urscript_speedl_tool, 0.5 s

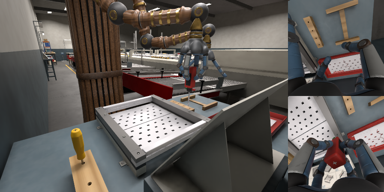R 241 137 694, -2 100 0, 79 1 -61, 35, tips 0 -26 179, 26 5 178, -5 29 178, -29 -2 179. L 402 182 932, 0 100 0, 43 0 90, 54, tips 0 37 178, 143 0 160, 0 -36 179, -140 0 163. Base. Camera 420, 0 33 94, 100 0 0

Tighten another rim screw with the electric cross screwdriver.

speedl(in_tool([0.058, -0.210, 0.004, 0.00, 0.01, 0.35]), a=5) # right
rq_move(229) # right
set_thumb([0.000, 0.000, 0.000]) # right
set_index([0.000, 0.000, 0.000]) # right
set_middle([0.000, 0.000, 0.000]) # right
set_ring([0.000, 0.000, 0.000]) # right
speedl(in_tool([0.000, 0.001, 0.000, 0.00, 0.00, 0.00]), a=5) # left
rq_move(185) # left
set_thumb([0.000, 0.000, 0.000]) # left
set_index([0.000, 0.000, 0.000]) # left
set_middle([0.000, 0.000, 0.000]) # left
set_ring([0.000, 0.000, 0.000]) # left
set_base([-0.001, 0.000, 0.001])
